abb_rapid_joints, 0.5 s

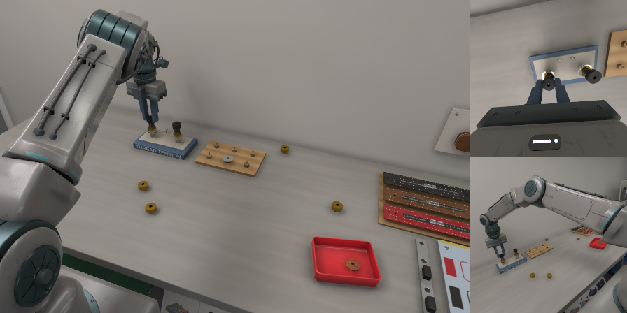R joints -8 64 25 53 -25 68 -145, 711 216 917, 0 -1 -100, -8 -100 1, 24. Torso joints 559. Base. Camera -73 -326 1435, 77 26 -58, 33 -94 3
MoveAbsJ [-7.9,64.2,25.4,52.9,-25.3,67.6,-145.5], vmax, fine, tool0;
g_MoveTo 24.5;
Set_torso [558.9];
Set_base [0.0,0.0,0.0];

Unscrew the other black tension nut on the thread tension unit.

MoveAbsJ [-7.8,64.4,25.6,52.8,-25.0,67.6,-145.7], vmax, fine, tool0;
g_MoveTo 36.5;
